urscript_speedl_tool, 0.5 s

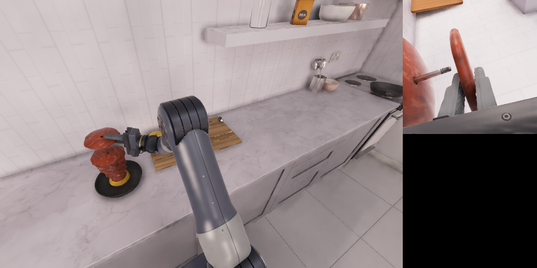R -372 443 509, -99 -11 6, 11 -99 0, 16. Base. Camera 701, 0 63 77, 100 0 0

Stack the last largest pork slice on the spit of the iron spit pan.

speedl(in_tool([0.038, -0.013, -0.010, 0.00, 0.00, 0.00]), a=5)
rq_move(219)
set_base([0.000, 0.000, 0.000])
